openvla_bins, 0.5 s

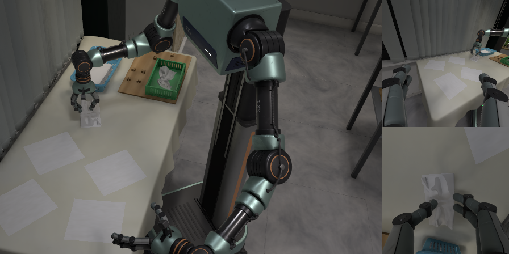R -446 -83 1840, -11 72 69, -98 6 -21, 29, tips 0 -24 146, 12 22 147, -12 23 146. L -151 267 1211, -77 -31 55, 63 -49 60, 126, tips 0 75 145, 12 -74 147, -12 -74 147. Base. Camera 2064, 11 -72 -68

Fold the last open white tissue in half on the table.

124 129 142 128 128 128 59 128 128 128 128 128 128 128 128 128 128 128 128 128 128 128 255 128 128 128 128 128 128 128 128 128 128 128 128
